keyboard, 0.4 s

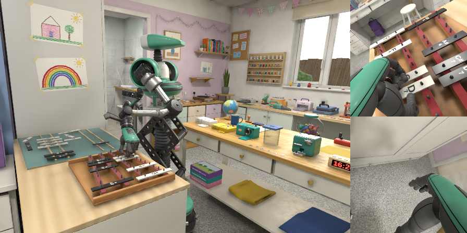R -338 379 1935, 27 96 7, -93 24 27, 96, tips 15 -12 123, 21 106 124, 4 106 125, -13 107 122, -28 104 102. L -228 403 983, -18 97 -14, -61 0 79, 14, tips 18 -26 106, 17 -68 108, 6 -43 74, -9 -40 64, -21 -39 59. Base. Camera 442, 1 20 98, 100 -3 0

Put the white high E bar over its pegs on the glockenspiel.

L> a6 r18 w5 e1 z2 thumb 0 2 0 ring -1 0 1
